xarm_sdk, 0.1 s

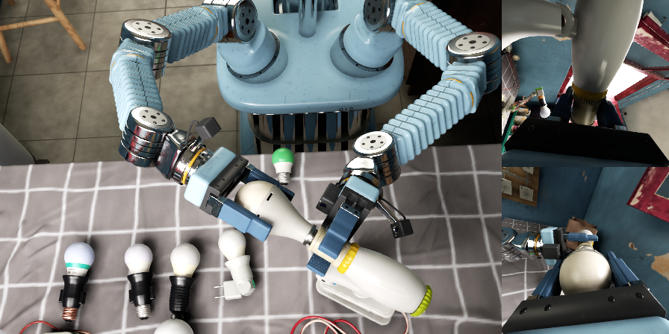R 695 -95 988, 53 84 -15, 76 -38 53, 76. L 759 -25 980, 82 -46 34, -22 30 93, 42. Camera 974 -71 1731, -43 -7 -90, 1 100 -8
right.set_servo_cartesian([695.1, -94.9, 988.3, 105.5, -56.6, 134.8])
right.set_gripper_position(686)
left.set_servo_cartesian([759.4, -25.0, 980.1, 70.1, 8.5, 58.0])
left.set_gripper_position(383)

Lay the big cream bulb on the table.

right.set_servo_cartesian([695.3, -95.1, 988.7, 99.4, -27.7, 143.4])
right.set_gripper_position(668)
left.set_servo_cartesian([758.8, -24.9, 980.4, 70.2, 8.4, 57.8])
left.set_gripper_position(293)
